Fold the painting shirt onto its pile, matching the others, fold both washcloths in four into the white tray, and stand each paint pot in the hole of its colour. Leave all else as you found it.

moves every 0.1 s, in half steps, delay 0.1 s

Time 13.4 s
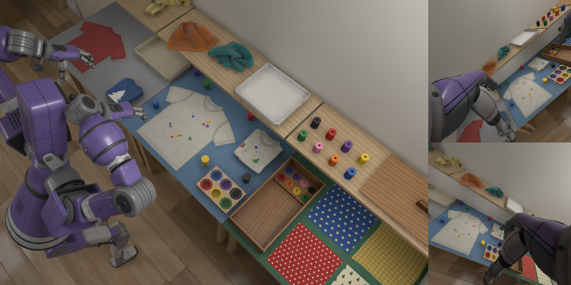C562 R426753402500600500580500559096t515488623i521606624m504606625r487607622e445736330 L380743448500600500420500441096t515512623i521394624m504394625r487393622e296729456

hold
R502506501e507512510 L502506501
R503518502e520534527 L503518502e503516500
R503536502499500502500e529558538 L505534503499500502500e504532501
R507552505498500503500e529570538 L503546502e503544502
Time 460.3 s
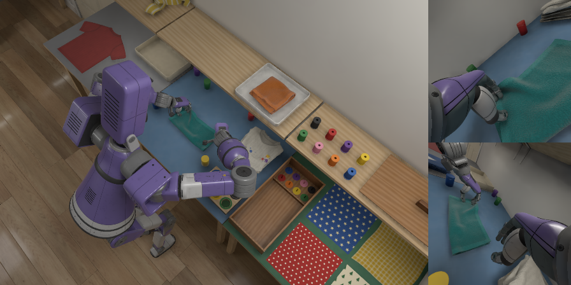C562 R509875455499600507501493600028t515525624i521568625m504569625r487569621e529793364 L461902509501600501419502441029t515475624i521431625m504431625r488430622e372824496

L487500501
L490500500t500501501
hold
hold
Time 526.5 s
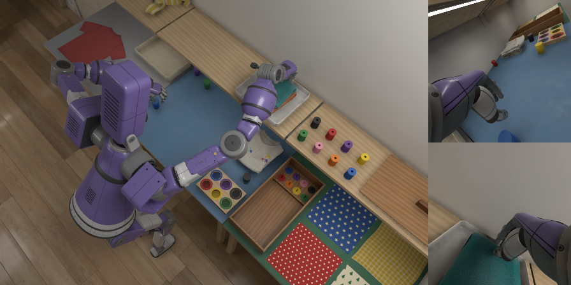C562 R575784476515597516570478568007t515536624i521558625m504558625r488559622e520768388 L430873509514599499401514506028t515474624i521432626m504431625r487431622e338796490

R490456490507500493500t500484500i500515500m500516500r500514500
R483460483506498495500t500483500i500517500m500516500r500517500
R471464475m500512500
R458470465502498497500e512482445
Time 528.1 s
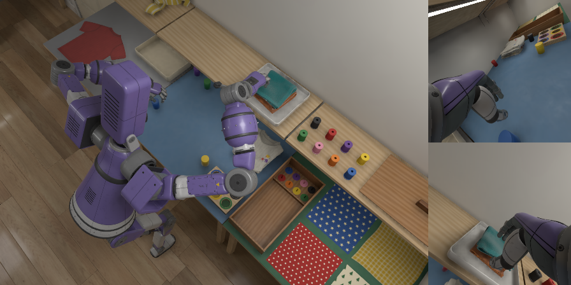C562 R540770450522594526561466571050t515515624i521579625m504580625r488579622e524764352 L430873509514599499401514506028t515474624i521432626m504431625r487431622e338796490

R482500487
hold
hold
hold
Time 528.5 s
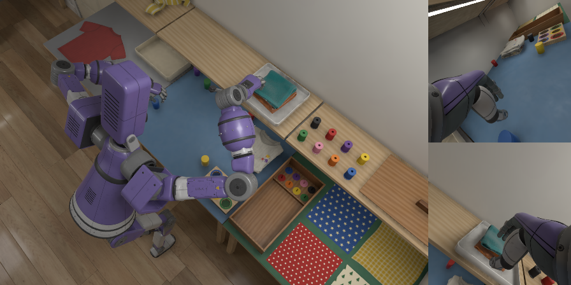C562 R537770448522594527560466572050t515515624i521579625m504580625r488579622e524764349 L430873509514599499401514506028t515474624i521432626m504431625r487431622e338796490

hold
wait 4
R505502489501502498500t500506500i500495500m500495500r500495500
R512506477503504500500i500490500
R519510462504508498500i500495500m500495500r500495500
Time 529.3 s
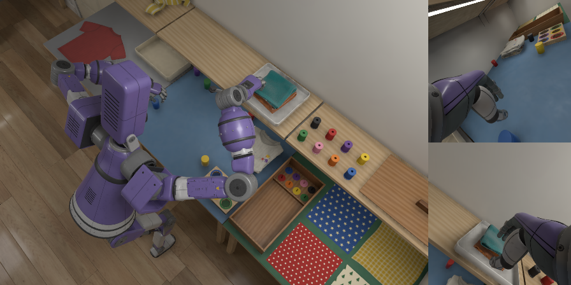C562 R537770447522594527560465572045t515517624i521577625m504577625r488577622e524764349 L430873509514599499401514506028t515474624i521432626m504431625r487431622e338796490

R524514453505510496500t500504500i500496500m500495500r500495500
R524514449503510495500t500503500i500497500m500495500r500495500
R526514450502510497500t500503500
R527516448502510497500i500499500m500499500
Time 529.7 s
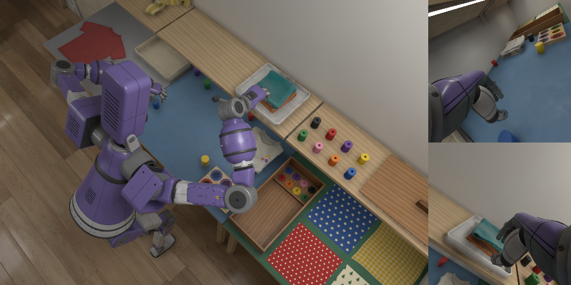C562 R542772437526592528564461566034t515522624i521570625m504571625r488571622e524769340 L430873509514599499401514506028t515474624i521432626m504431625r487431622e338796490

R526516450505508496500t501508498i500496499m500498499
R526514450505508496500t500501500i500499500m500499500
R524514449503510495500t501505499i500497499m500498499e485516452
R520512458502508497500t500497501i500502501m500500501
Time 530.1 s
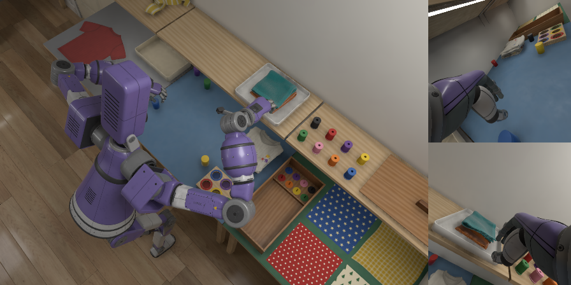C562 R548775427531591529567458561027t515526624i521568625m504569625r488570622e522774330 L430873509514599499401514506028t515474624i521432626m504431625r487431622e338796490

R515508469501506498500
R510506483
hold
Rm500500499
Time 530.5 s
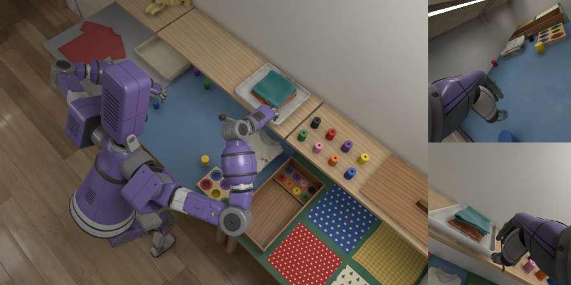C562 R551777421533590529569456558030t515524624i521570626m504569626r488570622e520776324 L430873509514599499401514506028t515474624i521432626m504431625r487431622e338796490

hold
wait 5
R489494512501508498500t500498500i500502500m500502500r500502500
R478488524502514497500
R467480540503522495500
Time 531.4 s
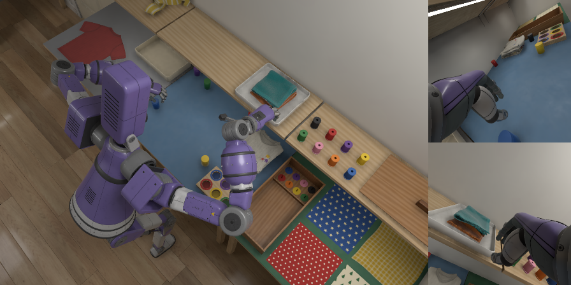C562 R549776422534590528570456556032t515523624i521570626m504570625r488571622e521774327 L430873509514599499401514506028t515474624i521432626m504431625r487431622e338796490

R460480550503526495500
R458482556503530495500
R460486560502530494500e507448601
R463490559502530494500e500450600
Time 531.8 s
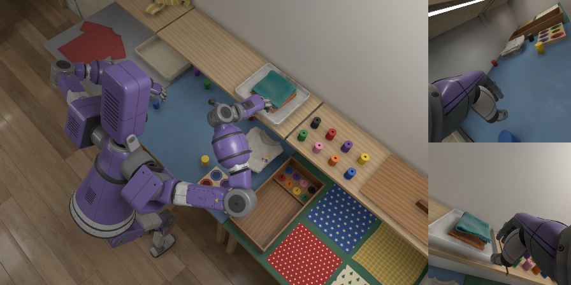C562 R543773431541588524577453543034t515522624i521571626m504571625r488572622e524768340 L430873509514599499401514506028t515474624i521432626m504431625r487431622e338796490

R463496562503528492500e493458606
R465502566503528492500e486466613
R466506572502528494500e474460616
R471506575500528493500e458450610
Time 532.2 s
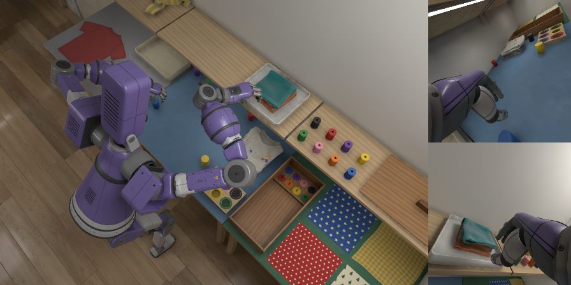C562 R536772443549586517582448526034t515522624i521571626m504571625r488572622e523759361 L430873509514599499401514506028t515474624i521432626m504431625r487431622e338796490

R479504574500528493500e450450602
R491508567500528493500e450466594
R501508560502526494500e454480582
R514514552502522494500e460490570
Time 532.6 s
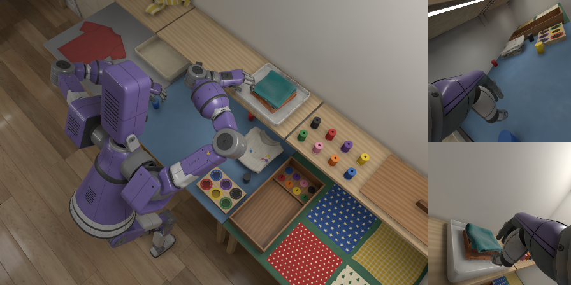C562 R532773458555583506583444509034t515522624i521571626m504571625r488572622e514750383 L430873509514599499401514506028t515474624i521432626m504431625r487431622e338796490

R526516550500520493500e464500565
R534520552500518493500
R539528552500518493500
R536524546501514496500
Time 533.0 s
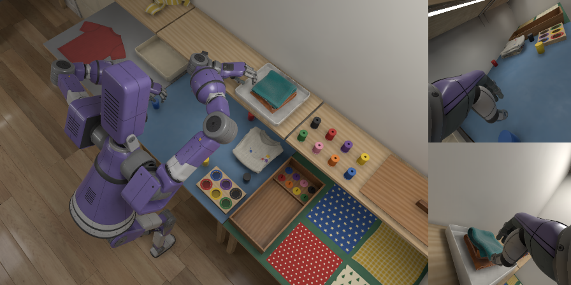C562 R537776468559581497580441496034t515522624i521571626m504571625r488572622e506751397 L430874509514599499401514506028t515474624i521432626m504431625r487431622e338796490

R530518534501510496500
R516510519
R505504506501502498500
hold
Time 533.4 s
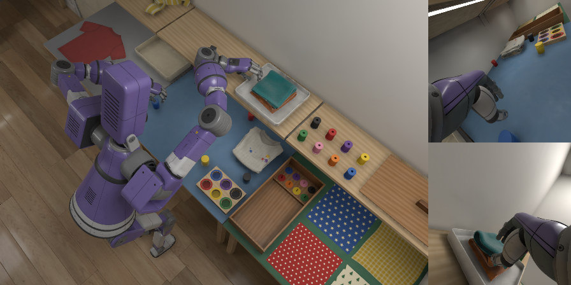C562 R543780475561579492578439489034t515522624i521571626m504571625r488572622e503756406 L430873509514599499401514506028t515474624i521432626m504431625r487431622e338796490

R501500498500500500500
hold
R500500500
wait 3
R506502502t500498500i500501500m500502500r500501500
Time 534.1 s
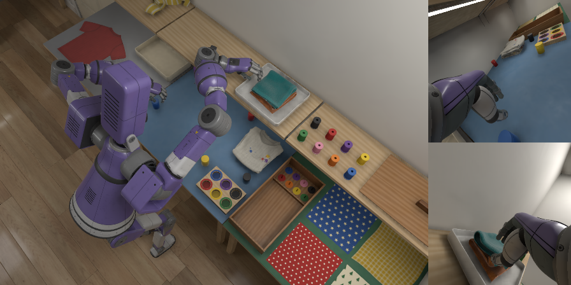C562 R543780475561579492578438489034t515522624i521571626m504571625r488572622e502756406 L430873509514599499401514506028t515474624i521432626m504431625r487431622e338796490

R514506505
R520510507t500499500
R521514508r500501500
R523516506
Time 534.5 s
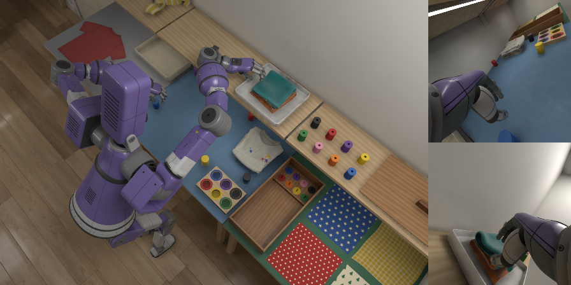C562 R546781476561579492578438489037t515521624i521572626m504573625r488573622e503757407 L430873509514599499401514506028t515474624i521432626m504431625r487431622e338796490

R521516505
R519518504
R518520503
R514518500
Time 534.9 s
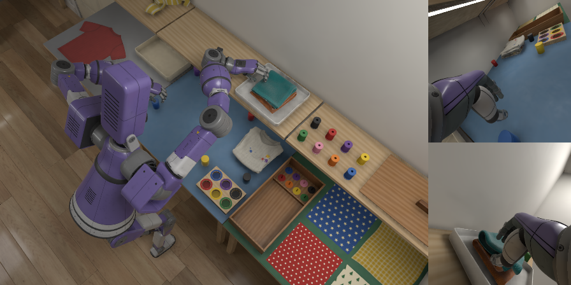C562 R550785477561579492578438489037t515521624i521572626m504573625r488573622e504760408 L430873509514599499401514506028t515474624i521432626m504431625r487431622e338796490

R510514500
hold
hold
hold
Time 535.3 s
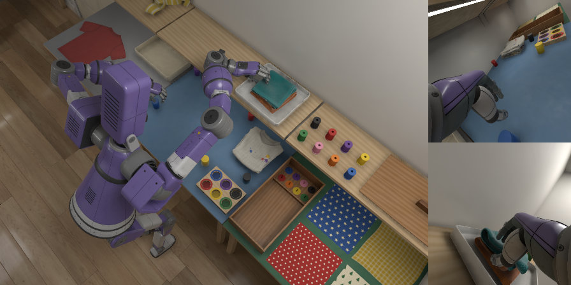C562 R552787477561579492578438489037t515521624i521572626m504573625r488573622e505762408 L430873509514599499401514506028t515474624i521432626m504431625r487431622e338796490

R503502500t500502500i500498500m500498500r500497500
R508502499t500504499i500497499m500499500r500494500
R511502495t501509499i500494499m500498500e501494496
R511502495t500504500i500495500m500496500
R508500496r500496500
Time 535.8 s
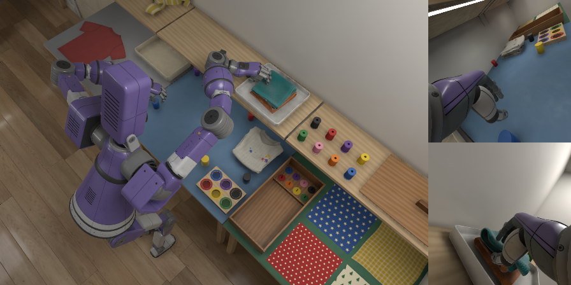C562 R553787476561579492578438489028t515526624i521568625m504572625r488568622e505762407 L430874509514599499401514506028t515474624i521432626m504431625r487431622e338796490

Rt499501501i500497501m500496501r500495500
R504496498t500503500i500495500m500496500
R503496500t500504500i500494500m500495500r500494500
R506494499t500504500i500493500m500494500r500494500
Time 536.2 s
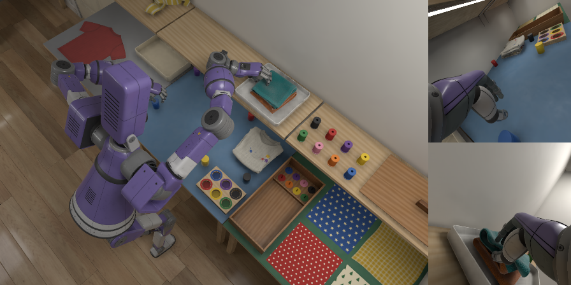C562 R554787476561579492578438489021t515528624i521563626m504566625r488563622e505761407 L430873509514599499401514506028t515474624i521432626m504431625r487431622e338796490

R504496501t500504500i500494500m500495500r500494500
R503496500t500504500i500494500m500495500r500494500
Rt500505500i500493499m500495500r500494500
Rt500505500i500493499m500495500r500494500
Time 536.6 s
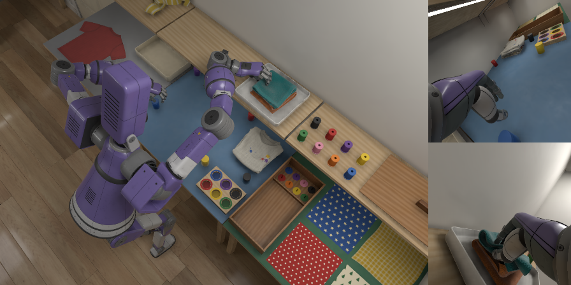C562 R555786476561579492578438489012t515532625i521557626m504560625r488556622e505761406 L430873509514599499401514506028t515474624i521432626m504431625r487431622e338796490

Rt500506500i500492499m500494500r500494499
Rm500494500r500493499
Rt500503499i500492498m500493499
Ri500495499m500493499
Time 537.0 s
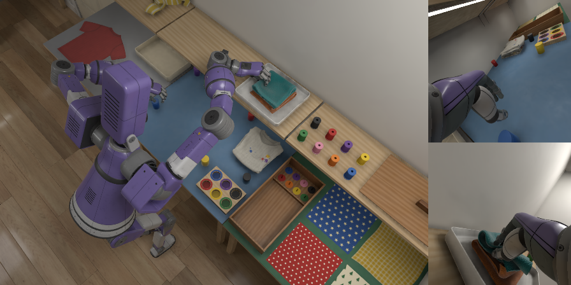C562 R555786476561579492578438489008t515531626i521554627m504555627r487550622e505761406 L430873509514599499401514506028t515474624i521432626m504431625r487431622e338796490

Rm500492499
Rt500512497i499495498m500497498
Rt501519495i499492497m501497497
Rt502525493i498489496m501496496
Rt502525493
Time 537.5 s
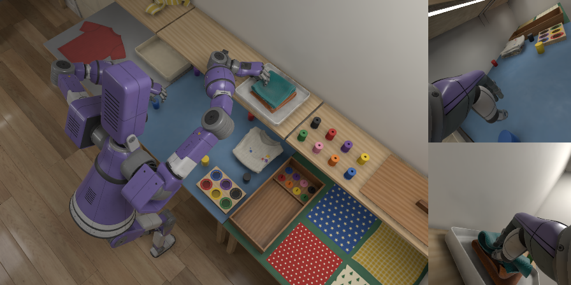C562 R555786476561579492578438489007t515529626i521550625m503552626r487548622e505761406 L430873509514599499401514506028t515474624i521432626m504431625r487431622e338796490

Ri499489496
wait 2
Rm501493497
Rt501524493
R500498500
R500494500t501524492i497487495
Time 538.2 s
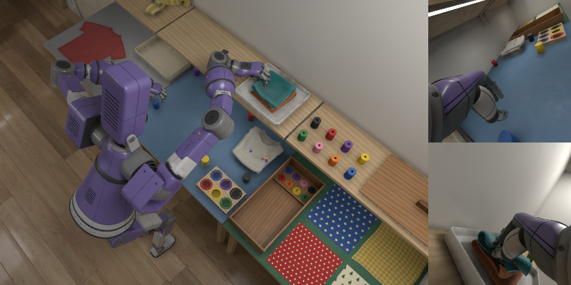C562 R555786476561579493578438489006t516532626i523551626m504553626r487548622e505761406 L430873509514599499401514506028t515474624i521432626m504431625r487431622e338796490

R500488500500500497500m500492496
R500484500
R501482498500500497500
R501482498500500497500
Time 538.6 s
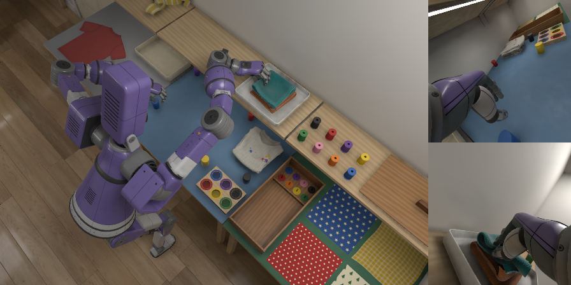C562 R555784476562578492577438489006t515532626i522552626m504554627r487548622e505760406 L430873509514599499401514506028t515474624i521432626m504431625r487431622e338796490

R502482497499500494500
R502482497
R502482497500500497500
R504482498500500497500
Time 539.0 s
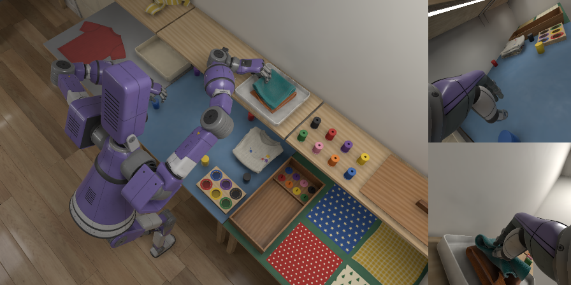C562 R556780475564576492576436489006t515532626i522552626m504554627r487548622e504759406 L430873509514599499401514506028t515474624i521432626m504431625r487431622e338796490

R505482496
R503482495501500496500
R503484495
R503488495500500497500
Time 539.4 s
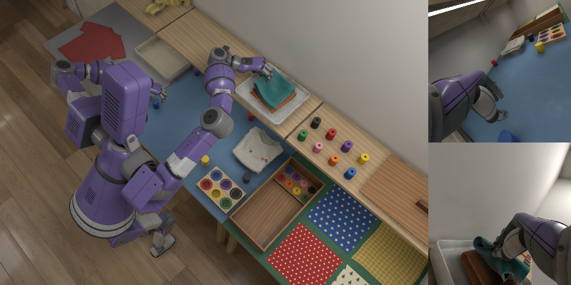C562 R557776474566575492574434489006t515532626i522552626m504554627r487548622e504757405 L430873509514599499401514506028t515474624i521432626m504431625r487431622e338796490

R504492498
R501496498498500499500
hold
R500500500
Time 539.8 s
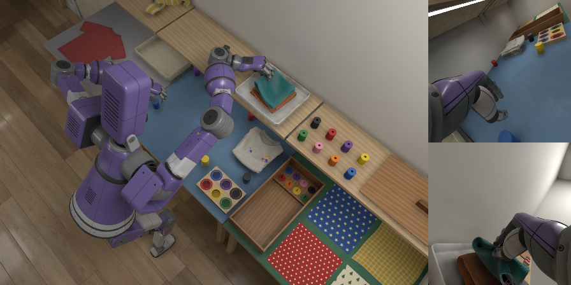C562 R557775474566574492574433490006t515532626i522552626m504554627r487548622e504757404 L430873509514599499401514506028t515474624i521432626m504431625r487431622e338796490

hold
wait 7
R497502498
R495504497500502500500
R492508497500502503500
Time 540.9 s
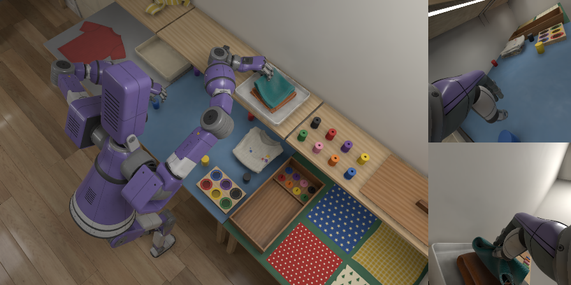C562 R557775474566574492574433490006t515532626i522552626m504554627r487548622e504757404 L430873509514599499401514506028t515474624i521432626m504431625r487431622e338796490

R491510496500502503500
R491512496500504503500
R490514497
R490516500500504503500
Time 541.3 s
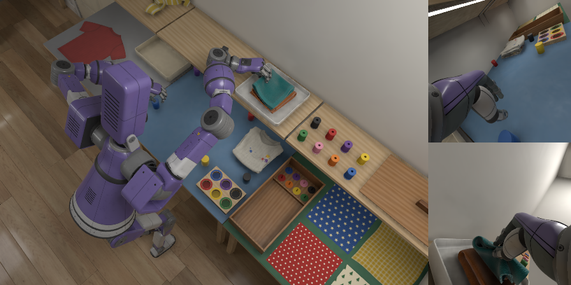C562 R555777473565576490575435488006t515532626i522552626m504554627r487548622e505757404 L430873509514599499401514506028t515474624i521432626m504431625r487431622e338796490

R490516500
R492516501499504502500e493500507
R493514503499504502500
R496514502
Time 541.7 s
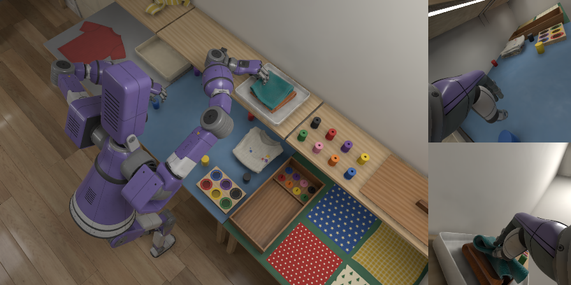C562 R553781473564576489575436486006t515532626i522552626m504554627r487548622e504758406 L430873509514599499401514506028t515474624i521432626m504431625r487431622e338796490

R496518502
R499516502502500501500
R498516503500500503500
R499514502
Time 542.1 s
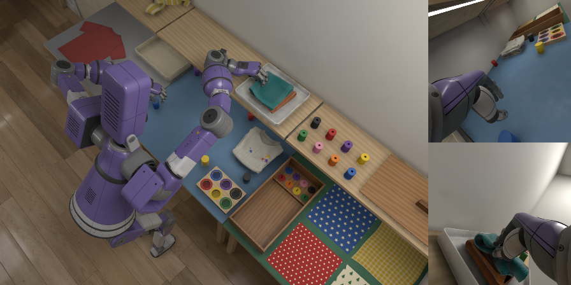C562 R552784473563577489576436485006t515532626i522552626m504554627r487548622e504759407 L430873509514599499401514506028t515474624i521432626m504431625r487431622e338796490

R499512502
hold
hold
hold
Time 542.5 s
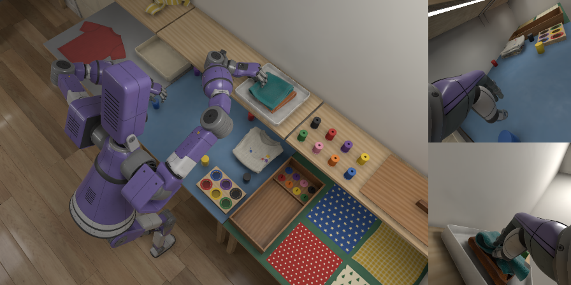C562 R552786474562578489576437485006t515532626i521552626m504554627r487548622e504761407 L430873509514599499401514506028t515474624i521432626m504431625r487431622e338796490

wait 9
R496502502
R494504505t501520494i499490496m500494497r500501500
Rt501509497i500502499m500502498r500507500
R500498503t500508498i499503499m500501498r500507500
R502496501t500502498i499508500m501507499r500511500
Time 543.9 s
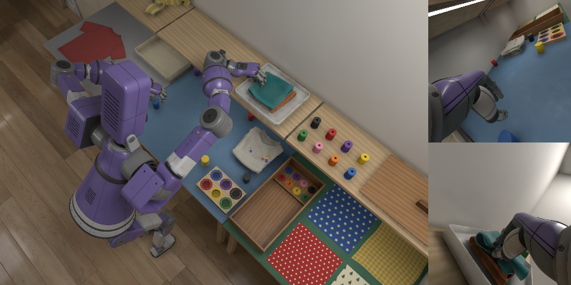C562 R551786474562578489576437485006t515531626i522551626m503554626r487550622e504761408 L430873509514599499401514506028t515474624i521432626m504431625r487431622e338796490

R500496500t501507498i499508499m501501499r500504500
R496496502t501500498i500510497m501506499r500507500
R494496505t501501499i500506498m500503500r500502500
R489494509t500494499i500510497m500509499r500508500
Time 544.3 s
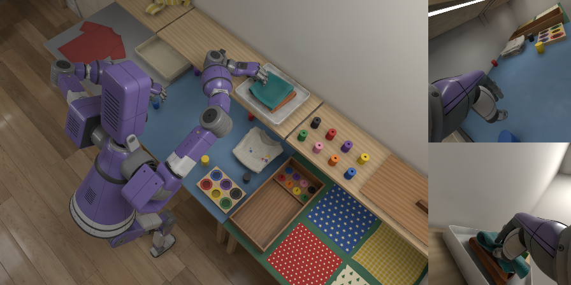C562 R551785474562578489576437485011t515534624i521561625m504559625r487559622e504761408 L430873509514599499401514506028t515474624i521432626m504431625r487431622e338796490

R486492510t500494500i500503501m500505500r500505500
R481488509t500491501i500504502m500507501r500508500
R478482507m500503501
R477474501
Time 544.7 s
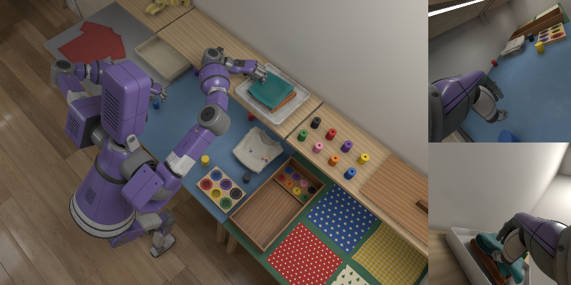C562 R549784476562578489576437485025t515528624i521568625m504567625r487566622e502760410 L430873509514599499401514506028t515474624i521432626m504431625r487431622e338796490

R478466497
R479458492
R479454488e491470489
R478454482e492466484
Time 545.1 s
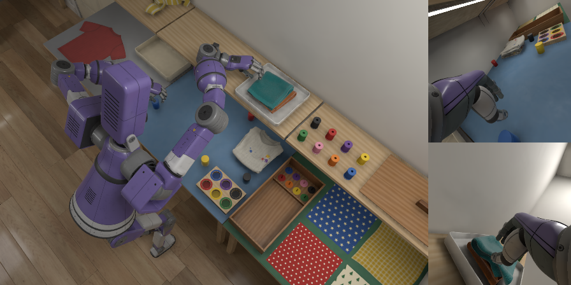C562 R544777476562578489576437485030t515524625i521569625m504569625r487570622e500757410 L430873509514599499401514506028t515474624i521432626m504431625r487431622e338796490

R480458480
R488472486
R496490495
hold
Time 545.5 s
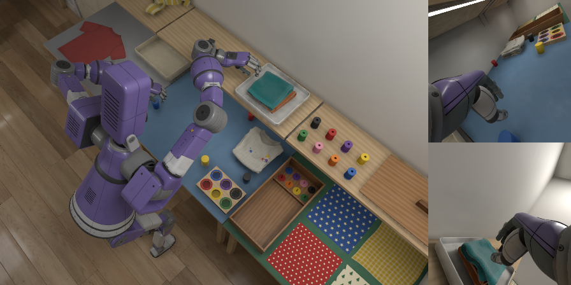C562 R540769473562578489576437485030t515524625i521569625m504569625r487570622e499751407 L430873509514599499401514506028t515474624i521432626m504431625r487431622e338796490

hold
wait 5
Lt500501500i500498500
Lt500508501i501490502m500495501r500504498
Lt500521502i501479502m500483502r501518487
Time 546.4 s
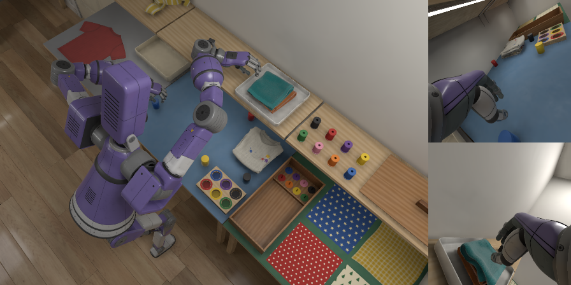C562 R540769473562578489576437485030t515524625i521569625m504569625r487570622e498751407 L430873509514599499401514506028t515475624i521432626m504431625r487431622e338796490

Lt501528501i502468500m501473502r502528468
Lt501527498m502472500r502523456
Lt500520496i501485497m502478497r502511462
Li501492498
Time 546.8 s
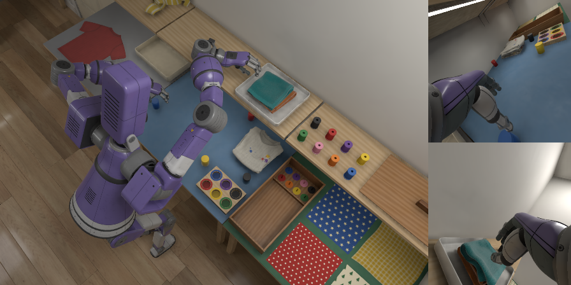C562 R540769473562578489576437485030t515524625i521569625m504569625r487570622e498751407 L430873509514599499401514506083t515502626i523402626m505406628r489459591e338796490

Lm500494499r500501492
Lm500498500r500500495
Lr500499496
hold
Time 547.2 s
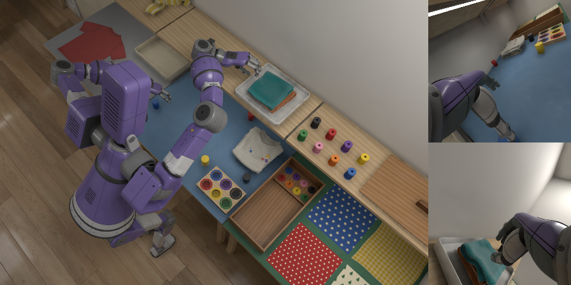C562 R540769473562578489576437485030t515524625i521569625m504569625r487570622e498751407 L430873509514599499401514506096t515512623i524394624m506394625r490461569e338796490

hold
hold
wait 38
R498496486500494503500 L495502507t500490502i500507501m500504500
R497492473501486506500 L490504515t500485502i500513501m500509500
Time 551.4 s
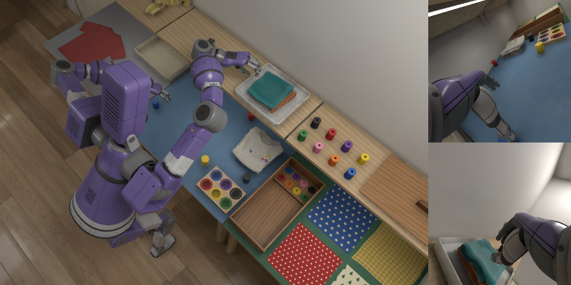C562 R540769473562578489576437486030t515524625i521569625m504569625r487570622e498751407 L430873509514599499401514506096t515512623i524394624m506394625r490460567e338796490

R498488454501478506500 L485506521t500484501i500515501m500512500
R497488446500472507500 L483510524t500488500i500512500m500512500
R496490440499470509500 L483512524t500490500i500512500m500512500
R497492439500468510500 L483512527i500505500m500512500
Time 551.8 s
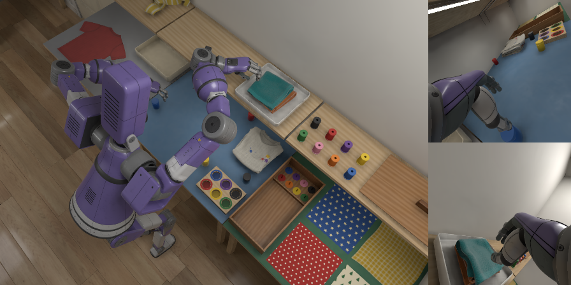C562 R539767464560580499580440499030t515524625i521569625m504569625r487570622e506748394 L427875514514599499401514506071t515495624i524411625m506407625r490460567e338796490

R499494440500468510500e539496397 L487512522t500495500i500505500m500505500
R501496440499470509500e533502398 L487512518t500498500m500505500
R501500440496470509500e530512403 L488514513t500496500i500503500m500500499r500500499
R503502441496470509500e527520404 L491514513t500499500i500501500m500502500
